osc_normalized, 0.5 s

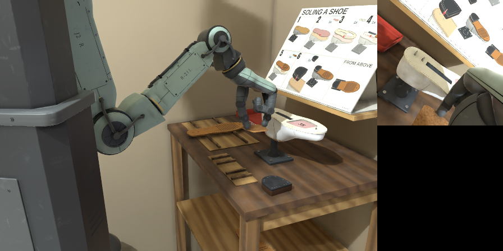R 378 -383 942, -7 -4 -100, 40 -92 1, 19, tips 20 30 149, 20 83 150, 8 52 81, -14 50 72. Camera -494 -342 1236, 93 16 -33, 16 -99 -3

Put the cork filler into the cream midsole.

[0.007, -0.616, 0.216, 0.055, -0.104, 0.129, 0.93, 0.000, 0.014, -0.006, 0.004, -0.012, -0.006, 0.001, 0.008, -0.023, 0.000, 0.008, -0.022]
